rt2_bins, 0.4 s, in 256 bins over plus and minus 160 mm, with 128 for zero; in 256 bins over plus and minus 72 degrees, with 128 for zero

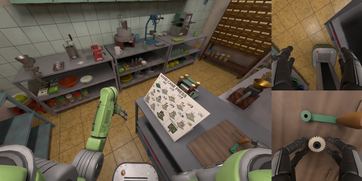R 186 -640 27, 0 0 -100, 64 -77 0, 54, tips 19 -35 146, 18 35 147, -18 35 147, -18 -35 147. L 435 148 33, 0 0 -100, 0 -100 0, 126, tips 18 74 147, 18 -74 147, -18 -74 147, -18 74 147. Base. Camera 112 -1 653, 69 1 -72, 1 -100 0

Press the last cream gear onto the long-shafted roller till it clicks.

0 128 128 124 128 128 128 151 128 130 128 128 126 128 128 126 128 128 130 128 128 128 128 128 128 128 0 128 128 128 128 128 128 128 128 128 128 128 128 128 128 128
